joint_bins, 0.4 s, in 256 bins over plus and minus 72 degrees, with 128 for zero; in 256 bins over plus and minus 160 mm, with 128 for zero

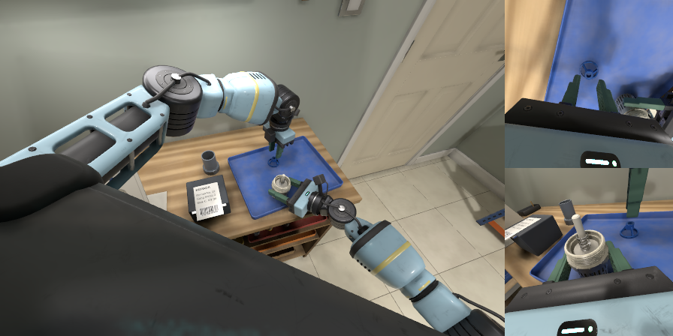R joints 55 19 -66 80 -68 22 -74, 496 87 48, 26 93 -25, 96 -27 0, 60. L joints 105 11 -115 50 -75 69 3, 618 141 72, 0 2 -100, -56 -83 -1, 31. Torso joints 472. Base. Head 23 52. Camera 139 29 585, 57 24 -78, 39 -92 0

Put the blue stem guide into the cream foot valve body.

128 128 128 128 128 128 128 115 122 125 128 121 127 124 125 72 128 128 128 128 128 128
